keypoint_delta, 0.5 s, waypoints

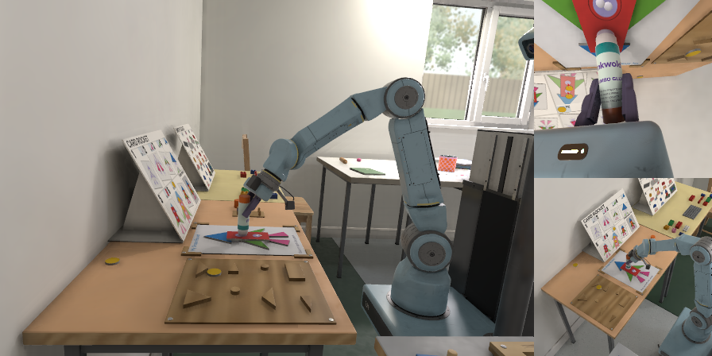R -40 269 891, -53 81 -23, 42 2 -91, 28. Base. Camera 349, 1 19 98, 100 -6 0

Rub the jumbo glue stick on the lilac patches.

R489501496511501477488500529 B500500500
